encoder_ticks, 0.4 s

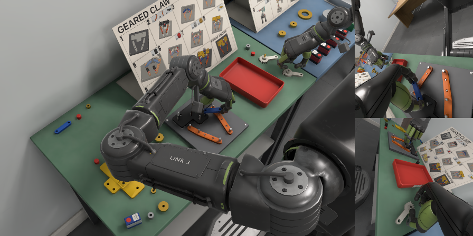R joints 67 93 -101 112 117 -29 -60, 330 -363 28, 1 3 -100, 61 79 3, 12, tips 18 28 106, 17 66 108, 6 43 74, -10 40 66, -21 39 60. L joints 74 23 -91 95 102 -61 -66, 381 -28 62, 12 -3 -99, 60 80 5, 50, tips 15 -8 125, 24 -71 126, 6 -76 126, -10 -43 56, -22 -42 51. Torso joints 386. Base. Camera 16 492 915, 40 -40 -82, -70 -71 0
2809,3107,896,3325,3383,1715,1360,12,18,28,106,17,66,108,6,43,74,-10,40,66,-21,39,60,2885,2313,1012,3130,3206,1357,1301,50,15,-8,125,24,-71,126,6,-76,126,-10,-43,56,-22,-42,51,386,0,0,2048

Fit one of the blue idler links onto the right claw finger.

2809,3106,896,3324,3383,1714,1360,12,18,27,107,17,66,108,6,43,74,-10,40,66,-21,39,60,2874,2301,1012,3103,3218,1344,1276,35,15,-18,124,23,-67,125,6,-70,124,-10,-43,55,-22,-42,51,386,0,0,2048
